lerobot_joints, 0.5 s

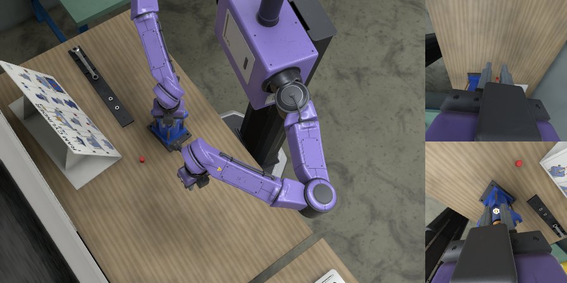R joints 111 4 66 101 -50 -78 44, 383 69 176, 0 0 -100, 92 -40 0, 22. L joints 71 80 119 125 -44 -124 -173, 402 320 261, 0 0 -100, 98 17 0, 22. Torso joints 826. Base. Camera 667 755 1688, -24 -34 -91, -91 40 9
{"right_j1.pos": 110.8, "right_j2.pos": 4.1, "right_j3.pos": 66.5, "right_j4.pos": 100.5, "right_j5.pos": -49.6, "right_j6.pos": -77.7, "right_j7.pos": 43.6, "right_grip.pos": 24, "left_j1.pos": 70.7, "left_j2.pos": 80.5, "left_j3.pos": 118.9, "left_j4.pos": 125.2, "left_j5.pos": -43.8, "left_j6.pos": -124.2, "left_j7.pos": -172.5, "left_grip.pos": 23, "t1.pos": 825.6, "forward.pos": 0.0, "left.pos": 0.0, "turn_left.pos": 0.0}

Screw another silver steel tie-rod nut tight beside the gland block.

{"right_j1.pos": 98.8, "right_j2.pos": 7.9, "right_j3.pos": 76.7, "right_j4.pos": 100.6, "right_j5.pos": -56.3, "right_j6.pos": -91.5, "right_j7.pos": -20.9, "right_grip.pos": 24, "left_j1.pos": 70.8, "left_j2.pos": 80.5, "left_j3.pos": 118.9, "left_j4.pos": 125.2, "left_j5.pos": -43.7, "left_j6.pos": -124.2, "left_j7.pos": -172.5, "left_grip.pos": 23, "t1.pos": 825.6, "forward.pos": 0.0, "left.pos": 0.0, "turn_left.pos": 0.0}
